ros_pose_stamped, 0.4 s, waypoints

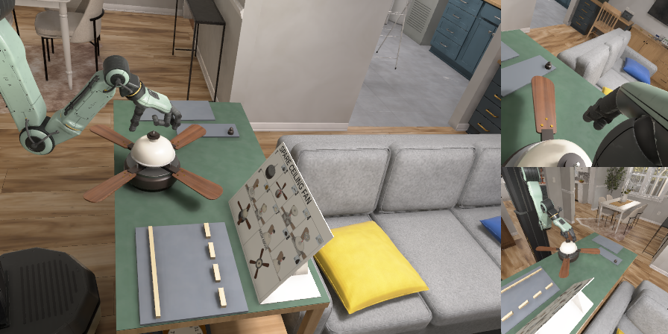R 501 -76 225, 0 12 -99, 100 -1 0, 115, tips 20 -13 148, 31 125 149, 8 125 150, -14 48 80. Base. Camera 172 -1248 1014, 43 68 -60, 89 -42 16
pose: {position: {x: 0.5010, y: -0.0765, z: 0.2245}, orientation: {x: -0.708, y: -0.703, z: -0.046, w: 0.043}}
gripper: {position: 0.1152}
thumb: {thumb_x: 0.0198, thumb_y: -0.0127, thumb_z: 0.1476}
index: {index_x: 0.0306, index_y: 0.1249, index_z: 0.1493}
middle: {middle_x: 0.0083, middle_y: 0.1249, middle_z: 0.1497}
ring: {ring_x: -0.0136, ring_y: 0.0485, ring_z: 0.0797}
base: {forward: 0.0000, left: 0.0000, turn_left: 0.000}

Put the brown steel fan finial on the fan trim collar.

pose: {position: {x: 0.5591, y: -0.0461, z: 0.2422}, orientation: {x: -0.698, y: -0.710, z: -0.076, w: -0.057}}
gripper: {position: 0.0902}
thumb: {thumb_x: 0.0198, thumb_y: 0.0000, thumb_z: 0.1491}
index: {index_x: 0.0304, index_y: 0.1089, index_z: 0.1498}
middle: {middle_x: 0.0082, middle_y: 0.1063, middle_z: 0.1497}
ring: {ring_x: -0.0136, ring_y: 0.0485, ring_z: 0.0798}
base: {forward: 0.0001, left: 0.0000, turn_left: 0.000}
